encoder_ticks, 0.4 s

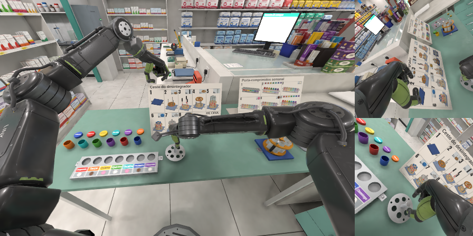R joints 96 10 -104 103 56 -62 76, 450 95 98, -1 0 -100, 87 50 -1, 20, tips 15 23 124, 15 71 125, 6 44 74, -10 40 66, -21 39 60. L joints 105 38 -79 63 106 -78 -21, 603 202 321, 0 -1 -100, -64 77 0, 16, tips 17 -25 107, 17 -69 108, 7 -44 74, -10 -41 66, -21 -39 60. Torso joints 457. Base. Camera 108 18 555, 74 14 -66, 19 -98 0
3143,2164,864,3224,2689,1338,2911,20,15,23,124,15,71,125,6,44,74,-10,40,66,-21,39,60,3237,2475,1146,2768,3251,1162,1805,16,17,-25,107,17,-69,108,7,-44,74,-10,-41,66,-21,-39,60,457,0,0,2048

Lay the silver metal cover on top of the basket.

3143,2170,864,3225,2689,1341,2907,20,14,23,124,15,71,125,6,44,74,-10,40,66,-21,40,60,3237,2475,1146,2768,3251,1162,1805,16,16,-25,107,17,-68,108,7,-44,73,-10,-40,66,-21,-39,60,457,0,0,2048
